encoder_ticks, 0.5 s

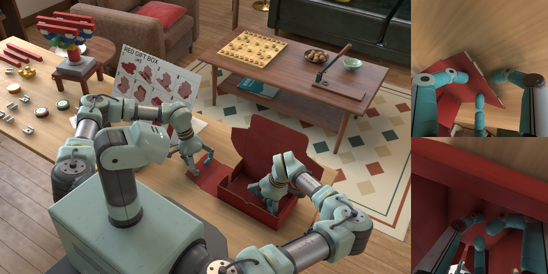R joints 80 26 -95 91 -121 77 54, 542 -56 758, 10 25 -96, -98 18 -6, 10, tips 0 1 146, 16 10 108, -16 10 109. L joints 78 48 -94 92 -105 72 112, 525 219 753, 6 -34 -94, -1 94 -35, 45, tips 0 31 132, 26 -15 132, -26 -15 132. Torso joints 276. Base. Camera -249 -412 1806, 59 46 -67, 62 -79 0
2953,2349,970,3081,674,2920,2658,10,0,1,146,16,10,108,-16,10,109,2934,2599,976,3100,849,2863,3318,45,0,31,132,26,-15,132,-26,-15,132,276,0,0,2048

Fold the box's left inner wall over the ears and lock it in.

2943,2346,966,3072,673,2915,2656,18,0,-13,153,16,10,108,-16,10,108,2935,2554,976,3108,834,2849,3380,45,0,31,133,26,-15,132,-27,-15,132,275,0,0,2048
